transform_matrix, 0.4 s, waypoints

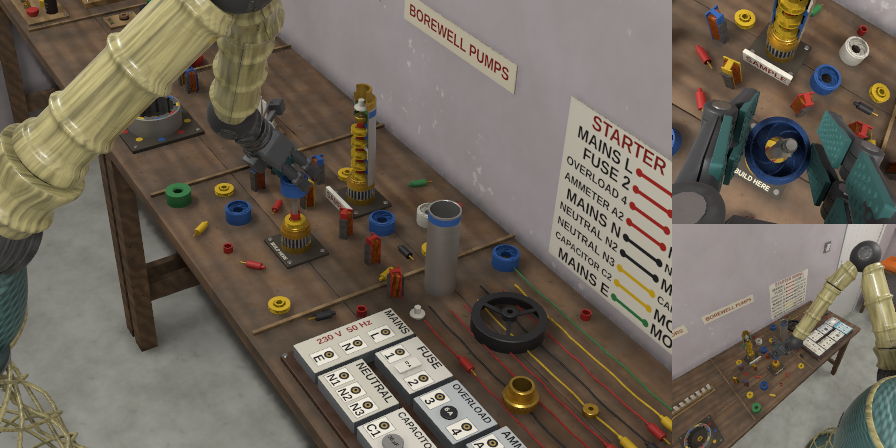R 681 -195 180, 61 1 -79, 1 -100 0, 51. Base. Camera -386 -1409 1248, 56 58 -59, 72 -70 -1
matrix: 0.790 0.010 0.613 0.681 0.008 -1.000 0.006 -0.195 0.613 0.000 -0.790 0.180; gripper: 0.051
base: 0.000 0.000 0.000

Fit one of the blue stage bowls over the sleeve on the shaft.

matrix: 0.790 0.010 0.613 0.682 0.007 -1.000 0.007 -0.195 0.613 -0.001 -0.790 0.157; gripper: 0.041
